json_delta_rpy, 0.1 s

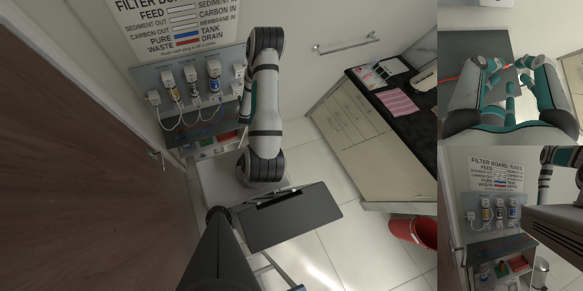R 536 -187 124, 64 -32 -70, -72 -57 -40, 41, tips 0 -28 147, 27 -8 146, 17 23 147, -17 24 147, -27 -9 147. Base. Camera -4 168 1013, 34 -11 -93, -31 -95 0

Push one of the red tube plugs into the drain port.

{"arm": {"position": {"x": -0.9, "y": 0.1, "z": -10.8}, "rotation": {"roll": -1.3, "pitch": 1.1, "yaw": -3.4}}}
